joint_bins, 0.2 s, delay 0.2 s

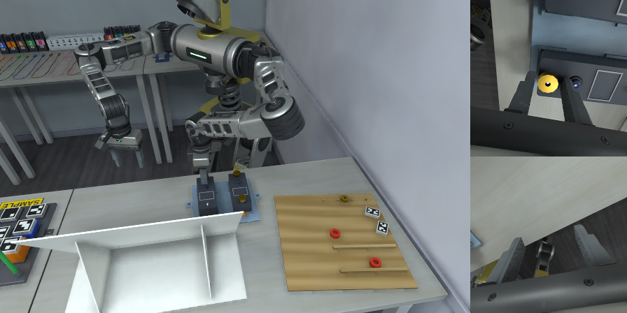R joints 89 16 -99 90 -91 81 -140, 440 -20 132, 0 0 -100, 55 -84 0, 68. L joints 92 48 -120 133 71 -69 -139, 291 166 72, 0 0 -100, 73 68 0, 35. Torso joints 440. Base. Camera 790 744 772, -58 -51 -63, -65 76 -2

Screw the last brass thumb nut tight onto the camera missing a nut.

128 128 128 128 128 128 128 157 134 131 131 132 135 124 126 81 128 128 128 128
